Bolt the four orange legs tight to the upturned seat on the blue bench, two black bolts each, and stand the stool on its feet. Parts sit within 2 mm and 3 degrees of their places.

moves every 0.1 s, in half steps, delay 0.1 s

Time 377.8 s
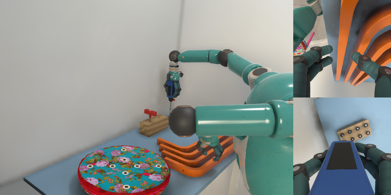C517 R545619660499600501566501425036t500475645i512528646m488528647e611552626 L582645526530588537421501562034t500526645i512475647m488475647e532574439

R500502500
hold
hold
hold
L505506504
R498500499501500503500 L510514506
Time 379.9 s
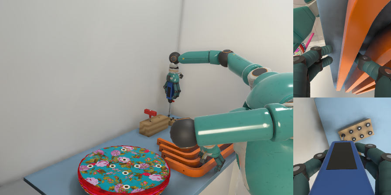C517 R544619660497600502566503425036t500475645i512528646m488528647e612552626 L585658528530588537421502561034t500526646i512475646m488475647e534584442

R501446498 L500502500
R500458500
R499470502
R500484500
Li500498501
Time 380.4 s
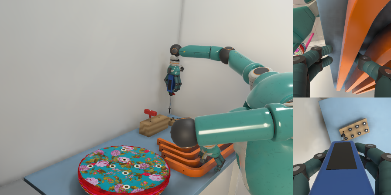C517 R544609660497600502566503425036t500475645i512528646m488528647e612548625 L585658528531588537421502561034t500526646i512476647m488475647e534584442

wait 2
Lt500495500i500505500m500505500
hold
Lt500499500m500505500
Lt500502500i500505500m500505500
Lt500502500i500505500m500505500
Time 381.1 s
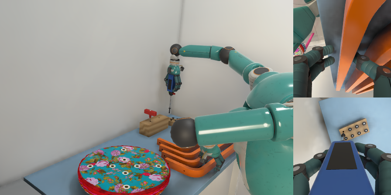C517 R544609660497600502566503425036t500475645i512528646m488528647e612548625 L586658528531588537421502561027t500523646i512478647m488480647e534584442

Li500505500m500505500
Li500505500m500505500
Li500505500m500505500
Li500505500m500505500
Li500505500m500505500
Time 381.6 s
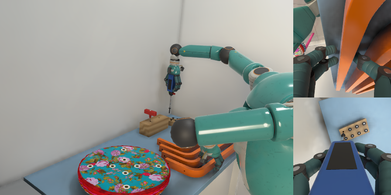C517 R545609660497600502566503425036t500475645i512528646m488528647e612548625 L586658528531588537421502561023t500525646i512483647m488487647e534584442

Li500506500m500506500
Lm500500499
Li500506500
Li500506500
Li500506500
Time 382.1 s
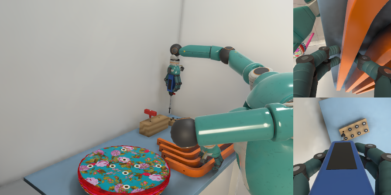C517 R545609660497600502566503425036t500475645i512528646m488528647e612548625 L586658528531588537421502561019t500525646i512489647m488489646e534584442

Li500506500
Lt500488496i500508496m500507497
Lt500477491i500515491m500515493
Lt500470486i500521487m500520490
Lt500472487i500522488
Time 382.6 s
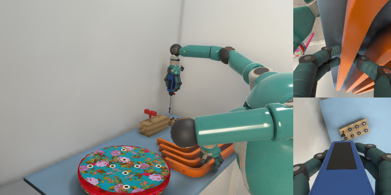C517 R544609660497600502566503425036t500475645i512528646m488528647e612548625 L586658528531588537421502561013t500522645i512492646m488491645e534584442

hold
Lt500475489i500520490m500517492
L500496500t500481493i500516493m500513495
L500486500t500480492i500517492m500514494
L500470500t500481493i500516493m500513495e493476501
R499496497 L497454501502500501500t500478491i500518491m500515493e489466500
R493492486502496501500 L490438509508498501500t500480492i500517492e489464489
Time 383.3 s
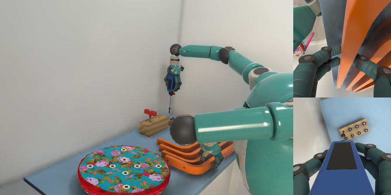C517 R544609660497600502566503425036t500475645i512528646m488528647e612548625 L585654528530588537421501561013t500522645i512492646m488491645e534582442

R484484471504488502500 L476426516515494500500t500477490i500519491m500517492e491466475
R470472453506480502500 L461420527524490499500t500474488i500520489m500519490e495472461
R459462433506474500500 L446422536535486499500t500473487i500521489m500520490e497488451
R448454417508468501500 L434422544543484501500e499502445
R442450411510464502500 L425422549547482502500e502516449
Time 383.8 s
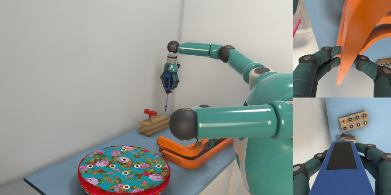C517 R537602648496600505578507437036t500475645i512528646m488528647e611546625 L575634535526578558416489553013t500522645i512493646m488492645e532574435

R442446406511462505500 L422420552549480501500e506526455
R444448407511462505500 L423422548550480499500
R442448406509462504500 L429424531550482499500
R441448404510464502500 L437426506550484499500
R443448404510464502500 L446430473552486500500
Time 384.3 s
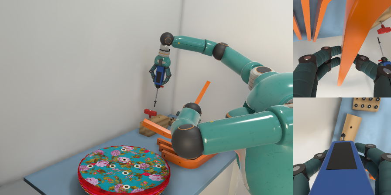C517 R520589623489599513594514470036t500475645i512528646m488528647e601543621 L554612547513543589408471527013t500522645i512492646m488492645e533582423

R443448404510462502500e443476461 L460432440555490499500
R442446406511462505500 L471444414556492495500
R443446404511462505500 L475460400556492491500
R444450405510462502500 L476486392552492485500e557516400
R444448407510462502500 L480508387548494479500e557512416
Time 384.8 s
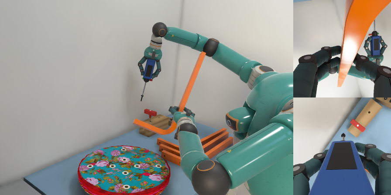C517 R504575597481597518598518507036t500475645i512528646m488528647e585537610 L543596527503495600405469501013t500522644i512492646m488492645e545594397

R442448406509462504500 L482524388546496474500
R444448407511464505500 L485534392545496471500
R444448407511464505500 L488536404538496472500
R444448407512462503500 L491530424529498477500
R447452408510462502500 L492520451521498485500
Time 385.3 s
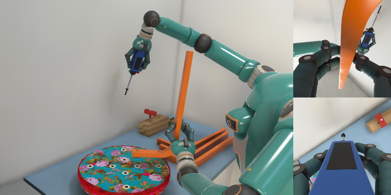C517 R487561572471594519589519542036t500475645i512528646m488528647e569531591 L537603498492459591401496489013t500521644i512492646m488491645e559598379

R454460407508462501500 L496510474512498492500
R473478410505464498500 L499504491
R494496411500466494500 Lt500474489m500521489
R515522413496468488500
R536542413494468482500
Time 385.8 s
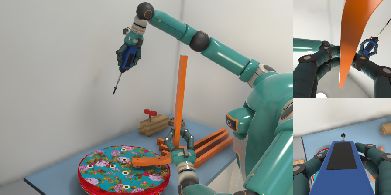C517 R478555547468594512570514570036t500475645i512528646m488528647e560527569 L536606493488453587401502488013t500521644i512492646m488492645e562600377

R548556416491468479500
R551558415492470477500
R552560413492470477500
R552560411490470476500
R549558410492468477500 L500498500
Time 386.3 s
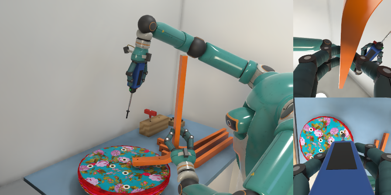C517 R492571522486599498548508587036t500475645i512528646m488528647e557534566 L536606493488453587401502488013t500522644i512492646m488492645e562600377

R539554408496466483500
R528548408500468489500
R517540414503470493500
R509530432503476497500
R502518453502482501500
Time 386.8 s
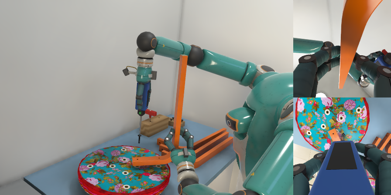C517 R500585498500600496521504598036t500475645i512528646m488528647e552541553 L536605493488453587401502488013t500522644i512492646m488492645e562600377

R499508476502490501500
R499502491
hold
R500498500499500502500
hold
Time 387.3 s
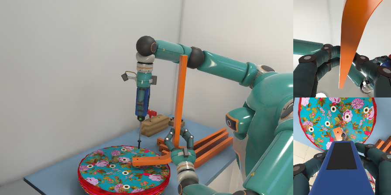C517 R500587493499600497515503599036t500475645i512528646m488528647e552543546 L536605493488453587401502488013t500522644i512492646m488492645e562600377

hold
R499502497 L502502501501502503500
R500510496 L504508502503502503500
R499520491 L506514502503504503500
R498526488501498498500 L507518503505504504500
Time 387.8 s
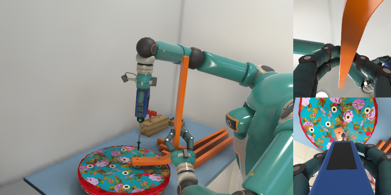C517 R499589492499600496515504599036t500475645i512528646m488528647e551543546 L537607493490451587401501489013t500522644i512492646m488492645e562601378

R498526488 L506518502505504504500
R498524490 L504516502m500522488
R500520494 L504510502
R501516498 L502508501
R500510500
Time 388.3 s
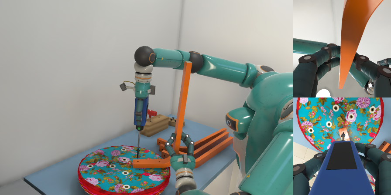C517 R499596490500600497514503599036t500475645i512528646m488528647e551547544 L538611494493449586400499491013t500522644i512492646m488492645e561604381

R500506500
hold
hold
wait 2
R501500503
R501502503
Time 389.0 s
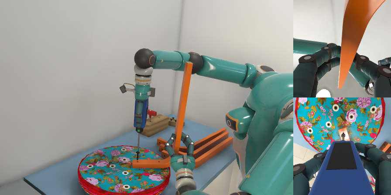C517 R499597490500600497514503599036t500475645i512528646m488528647e551548544 L538611494493449586400499491013t500522644i512492646m488492645e561604381

R501504503
R502504501498500499500
R500504500
R500502500
R501502498
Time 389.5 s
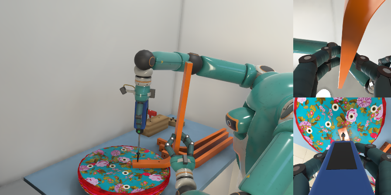C517 R499599490500600496514504599036t500475645i512528646m488528647e550549545 L538611494493449586400499491013t500522644i512492646m488492645e561604381

R501504498
R500504500
R500506500 L500498500
R500506500
R500508500
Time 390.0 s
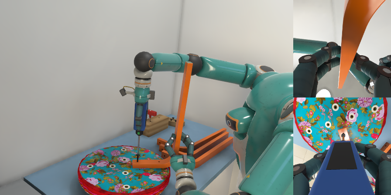C517 R499601490500600496514504599036t500475645i512528646m488528647e550550545 L538611494493449586400499491013t500522644i512492646m488492645e561604381

R500508500 L500498500
R501508498 Lt500475489m500522487
R501506498 L500500500
R500506500
R502504501
